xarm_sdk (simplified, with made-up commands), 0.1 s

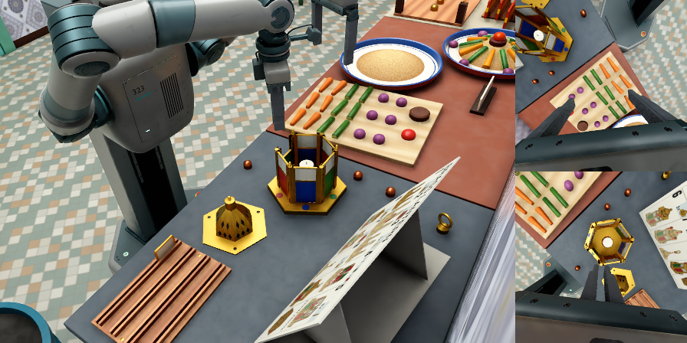R 540 39 208, 0 1 -100, 73 -68 0, 14. L 482 339 242, 0 0 -100, -94 34 0, 128. Base. Camera 1076 -572 794, -53 52 -67, 75 66 -8
right.set_servo_cartesian([540.4, 39.2, 208.0, -179.7, -0.5, 46.8])
right.set_gripper_position(92)
left.set_servo_cartesian([481.6, 339.4, 241.5, 179.8, 0.0, -109.9])
left.set_gripper_position(850)
base.move(0.0, 0.0, 0.0)

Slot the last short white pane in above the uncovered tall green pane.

right.set_servo_cartesian([525.7, -27.8, 189.1, -179.9, 0.2, 56.8])
left.set_servo_cartesian([481.6, 339.9, 241.4, 179.7, 0.1, -109.9])
base.move(-0.1, 0.1, 0.0)
